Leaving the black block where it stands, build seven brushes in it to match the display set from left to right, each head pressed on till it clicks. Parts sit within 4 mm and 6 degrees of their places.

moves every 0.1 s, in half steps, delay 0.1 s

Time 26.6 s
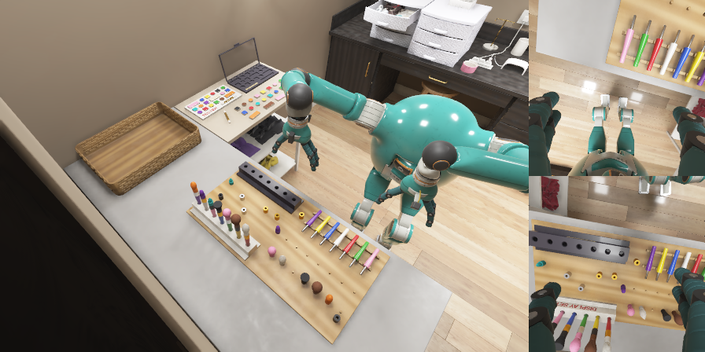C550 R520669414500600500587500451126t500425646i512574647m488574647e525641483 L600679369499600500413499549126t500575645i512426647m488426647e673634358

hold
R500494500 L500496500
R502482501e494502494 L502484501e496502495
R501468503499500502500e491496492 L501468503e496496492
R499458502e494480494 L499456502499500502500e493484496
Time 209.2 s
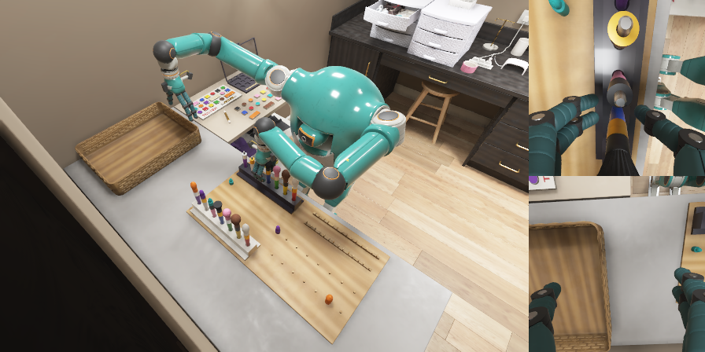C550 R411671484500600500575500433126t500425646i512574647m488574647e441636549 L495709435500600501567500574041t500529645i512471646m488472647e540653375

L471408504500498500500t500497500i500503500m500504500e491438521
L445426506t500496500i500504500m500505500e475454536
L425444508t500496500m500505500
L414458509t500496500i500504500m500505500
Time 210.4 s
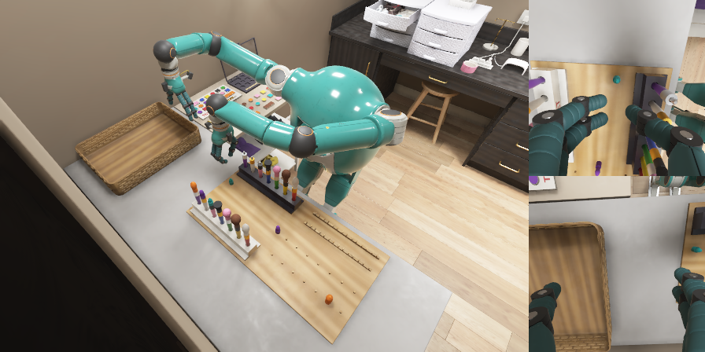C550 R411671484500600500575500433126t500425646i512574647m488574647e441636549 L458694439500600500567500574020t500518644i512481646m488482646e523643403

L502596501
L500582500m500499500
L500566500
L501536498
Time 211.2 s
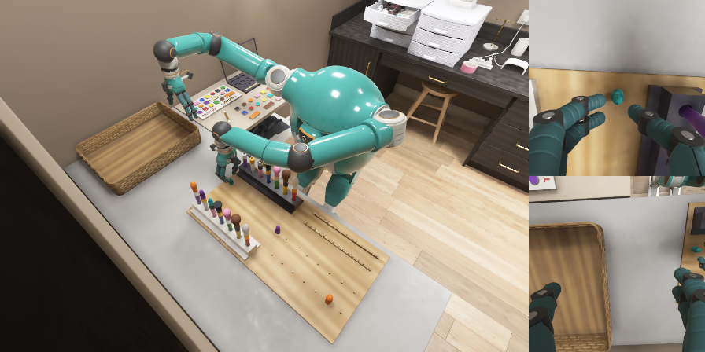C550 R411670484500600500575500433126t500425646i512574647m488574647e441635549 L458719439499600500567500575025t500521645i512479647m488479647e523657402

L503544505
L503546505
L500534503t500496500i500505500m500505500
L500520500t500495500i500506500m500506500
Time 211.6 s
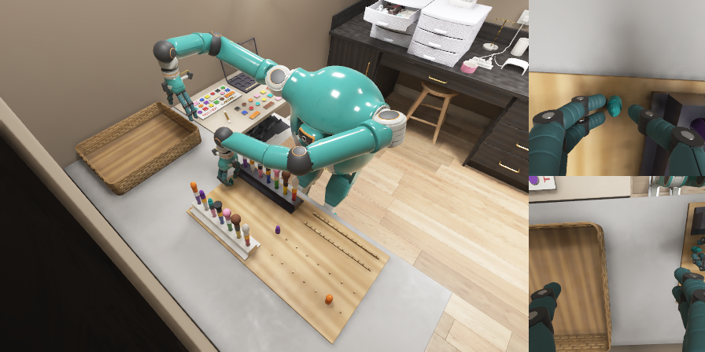C550 R411671484500600500575500433126t500425646i512574647m488574647e441635549 L458726440499600500567500575025t500521645i512479647m488479647e523661402

L500508500t500495500i500506500
Lt500495500i500506500m500506500
Lt500495500i500506500m500506500
Lt500498500i500506500m500506500
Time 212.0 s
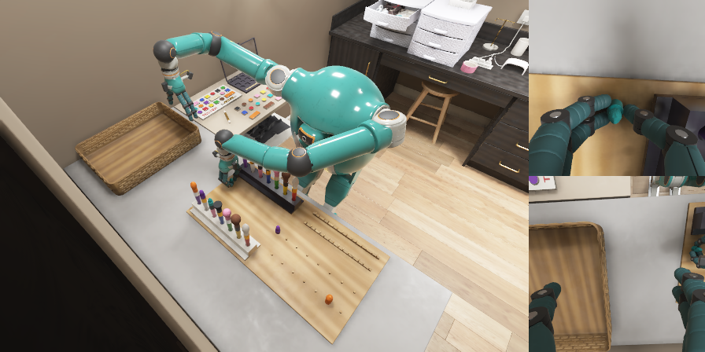C550 R411670484500600500575500433126t500425646i512574647m488574647e441635549 L458729440499600500567500575014t500516645i512485647m488485647e523662403

Lt500495498i500504498m500504498
L500498500t500486493i500510495m500510495
L500488500t500477488i500516492m500516492
L500472500t500476487i500518491m500517491
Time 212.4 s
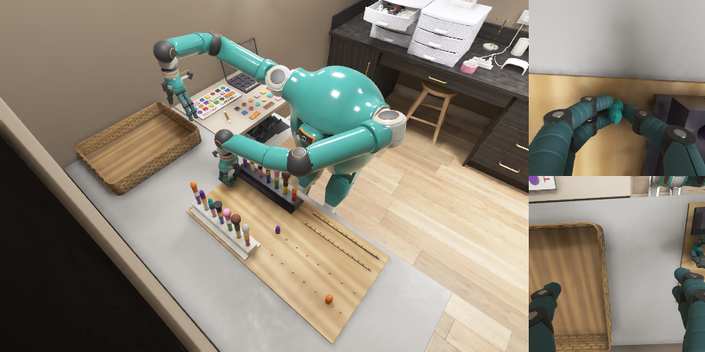C550 R411671484500600500575500433126t500425646i512574647m488574647e441635549 L458729440499600500567500575008t500514645i512488647m488489646e523662403

L500450500t500478488i500518491m500517492
L501430498497500500500t500479489i500519491
L511416499
L526412500499500502500
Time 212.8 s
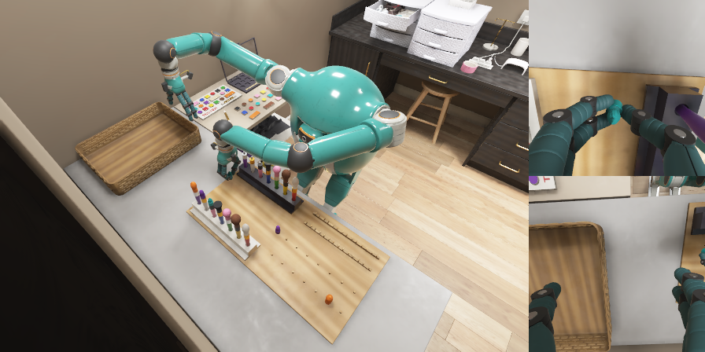C550 R411671484500600500575500433126t500425646i512574647m488574647e441635549 L459716440499600499567501575006t500512644i512488646m488489646e523656402

L544418500
L561430501
L574442502499500502500
L581452502
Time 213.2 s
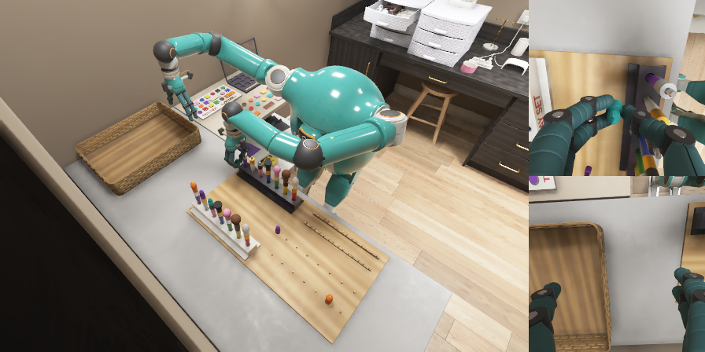C550 R411671484500600500575500433126t500425646i512574647m488574647e441635549 L470699441497600499567503575006t500512644i512488646m488489646e527646394

L584462502
L578476503500500500500
L554502501
L528522500
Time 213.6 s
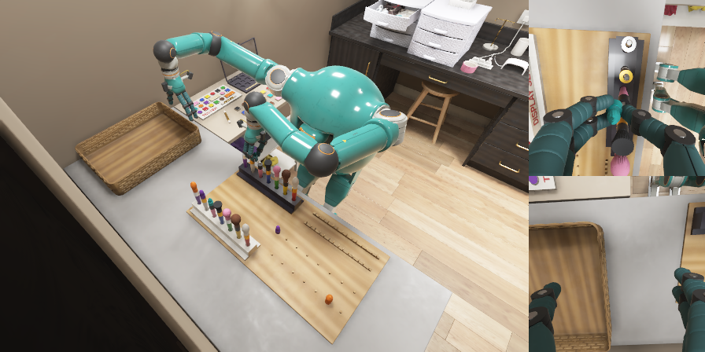C550 R411670484500600500575500433126t500425646i512574647m488574647e441635549 L487692441495600498567505574006t500512644i512488646m488489646e534640384

L510520501
hold
hold
L503502503496500499500
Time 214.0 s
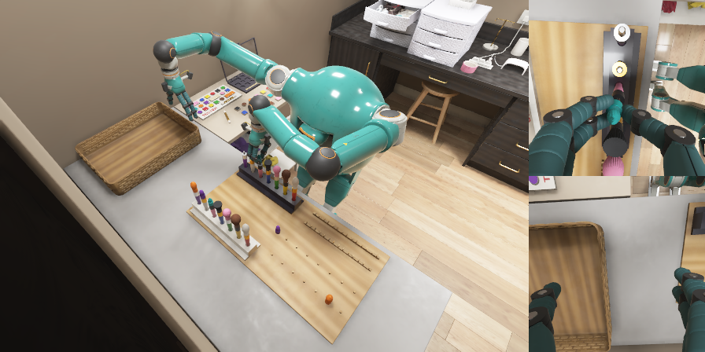C550 R411671484500600500575500433126t500425646i512574647m488574647e441635549 L489695441496600498567504574006t500512644i512488646m488489646e536642382

L503506503493500499500
L502508501
L502508501
L500508500
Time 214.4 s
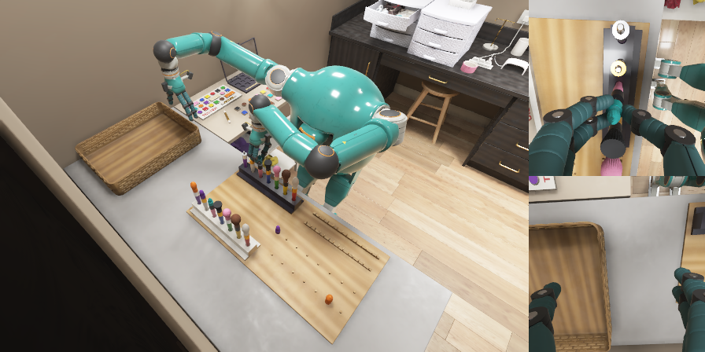C550 R411671484500600500575500433126t500425646i512574647m488574647e441635549 L490696441497600495567506574006t500512644i512488646m488489646e535642383

L500508500
L500508500
L500508500
hold
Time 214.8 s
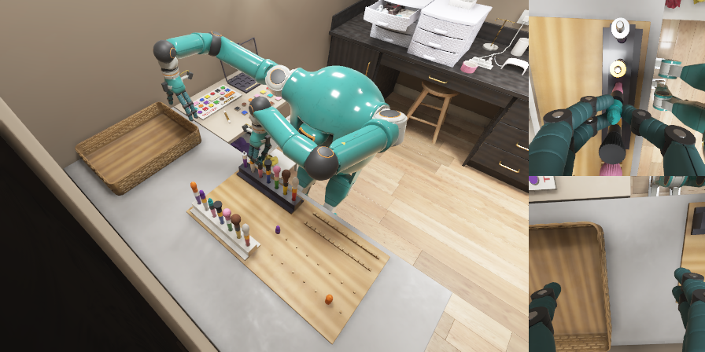C550 R411671484500600500575500433126t500425646i512574647m488574647e441635549 L490698441497600495567506574006t500512644i512488646m488489646e535643383

hold
L500496500
L500490500
L500486500
L500486500
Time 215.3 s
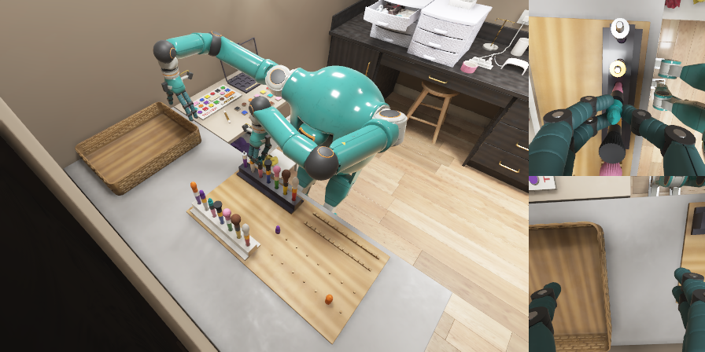C550 R411671484500600500575500433126t500425646i512574647m488574647e441636549 L490697441497600495567506574006t500512644i512488646m488489646e535643383

L500492500
hold
hold
L500504500
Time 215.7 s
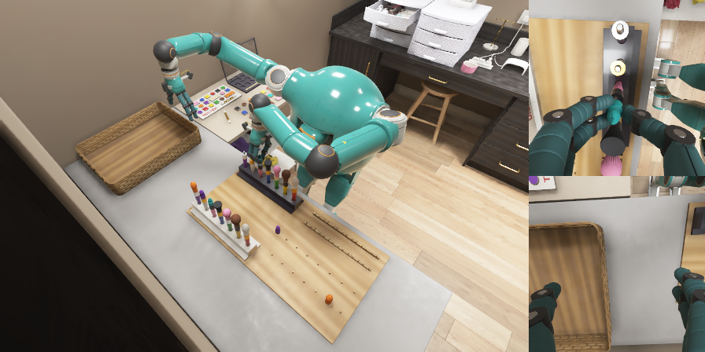C550 R411671484500600500575500433126t500425646i512574647m488574647e441635549 L490695441497600495567506574006t500512644i512488646m488489646e535641383

L500508500503500500500
L500510500
L501508498
L500508500
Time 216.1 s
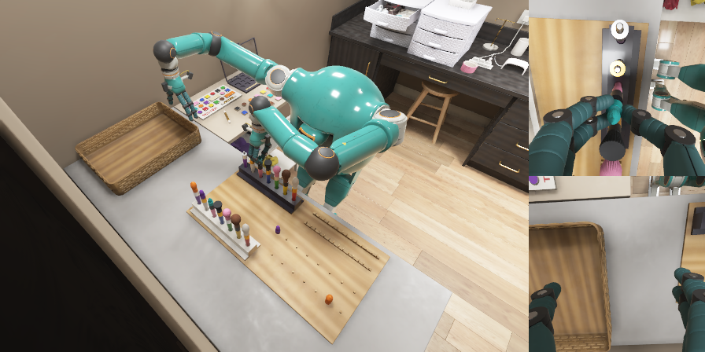C550 R411671484500600500575500433126t500425646i512574647m488574647e441635549 L490697441497600496567505574006t500512644i512488646m488489646e535643383

L500508500
hold
L500502500
Lt500480490i500520490m500516493
hold
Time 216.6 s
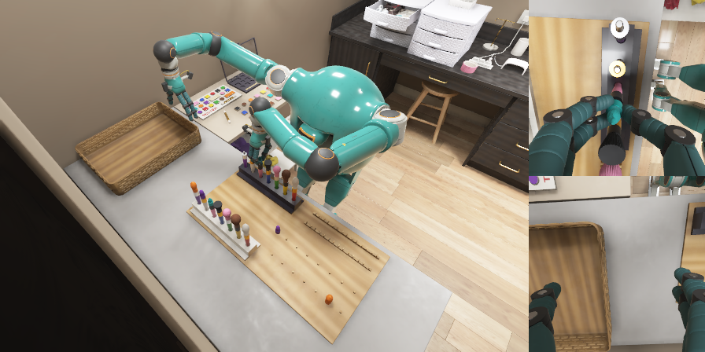C550 R411671484500600500575500433126t500425646i512574647m488574647e441635549 L490698441497600496567505574006t500512644i512488646m488489646e535643382

hold
L500504500
L500510500
L500512500
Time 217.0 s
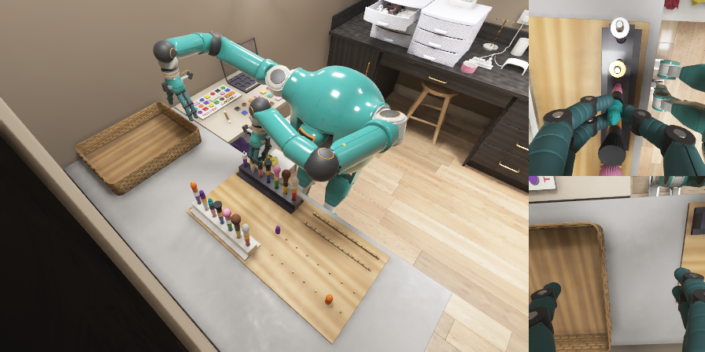C550 R411671484500600500575500433126t500425646i512574647m488574647e441635549 L490698441496600496567505574006t500512644i512489646m488489646e535644382

L500514500
L500516500
L500518500t500479489i500518492
hold
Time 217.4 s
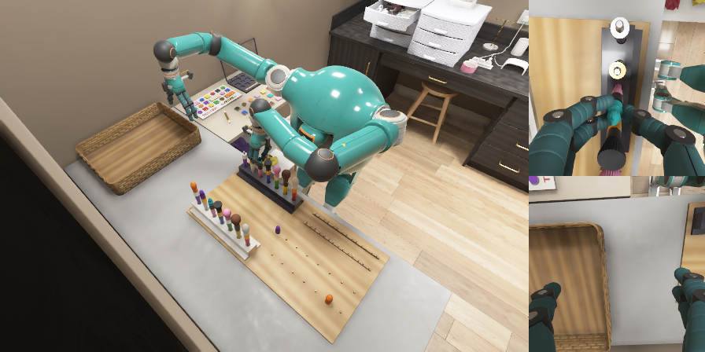C550 R411671484500600500575500433126t500425646i512574647m488574647e441635549 L490699441496600496567506574006t500512644i512489646m488490645e535644382

hold
L501506498t500480490i500518492m500516493
L501500498498500496500t500487494i500511495m500509496
L501498498t500502500i500498499m500496500
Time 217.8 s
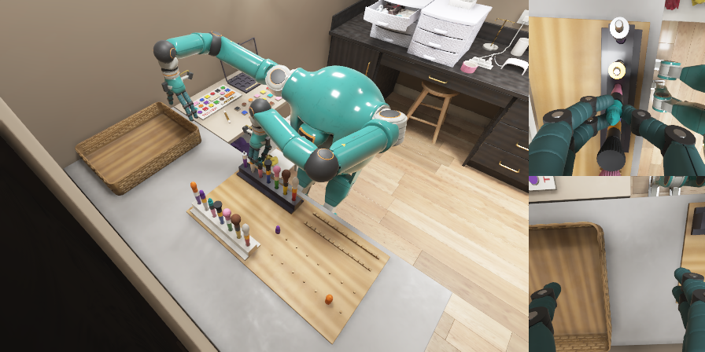C550 R411671484500600500575500433126t500425646i512574647m488574647e441636549 L490699441497600496567505574006t500512644i512488646m488490645e535644382

L500498500t500512502i500489501m500488501
L500500500t500513502i500488501m500487501
L500504500t500512502i500489501m500489501
L500518500503500500500t500505500i500495500m500495500
